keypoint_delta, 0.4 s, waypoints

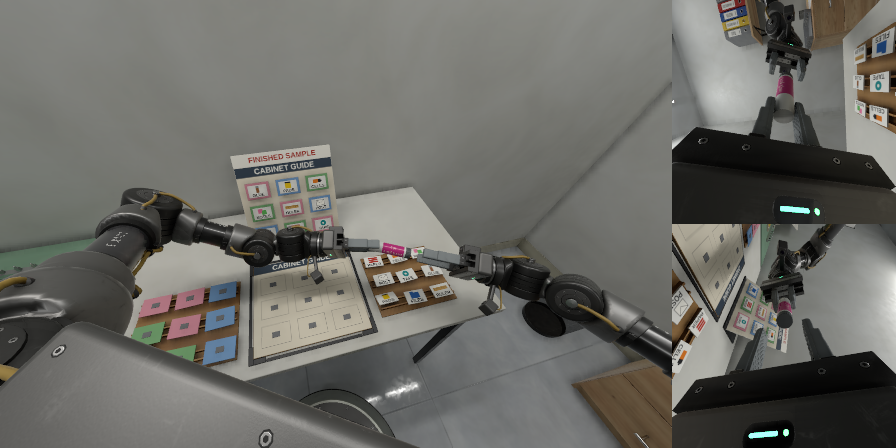R 210 442 308, -96 0 27, -12 -90 -41, 50. L 93 441 339, 99 -9 -9, 12 91 40, 25. Base. Head 16 47. Camera 636, 0 73 68, 100 0 0

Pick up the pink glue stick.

R429500519501501500500501502 L500500500496477490502523510 B500500500
